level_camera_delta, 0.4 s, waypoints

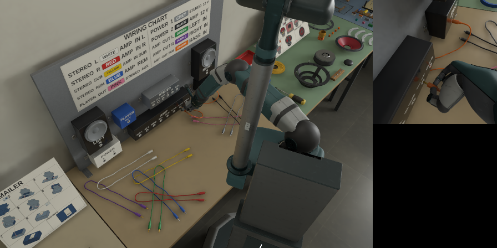R -21 1282 1161, -72 69 -2, 55 59 60, 0, tips 18 35 106, 18 56 108, 6 45 63. Base. Camera 1326, 0 77 64, 100 0 0

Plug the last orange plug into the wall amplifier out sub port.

R497498505500500500501t501506497i501494497m500500500 B500500500
